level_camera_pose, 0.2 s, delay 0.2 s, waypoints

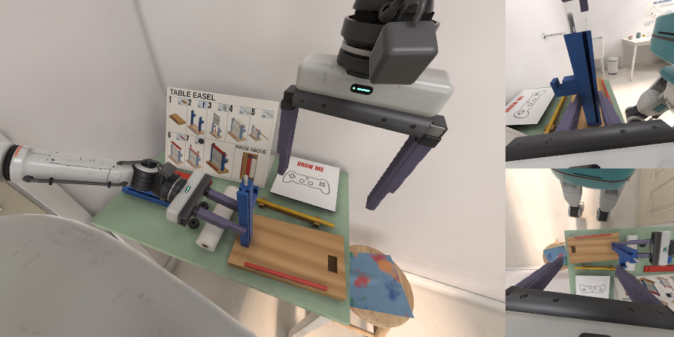R 113 224 200, 0 100 0, -87 0 49, 128. L -21 419 244, 90 34 -27, -29 0 -96, 39. Base. Camera 544, 0 70 71, 100 0 0
R528556300500600500413500549128 L495605311590534473471500404039 B500500500

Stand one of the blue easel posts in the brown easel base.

L495608311590534474472500404029
